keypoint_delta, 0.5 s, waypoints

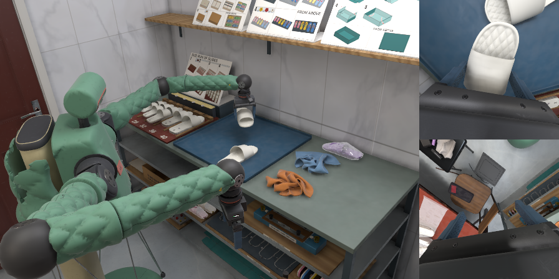R 10 769 795, 0 100 0, -23 0 97, 110. L 135 885 1818, 0 100 1, -100 0 -9, 92. Base. Camera 1043, -4 49 87, 100 8 0

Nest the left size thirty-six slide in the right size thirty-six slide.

R500500501500499499500499499 L360500567531500443465501554 B500500500
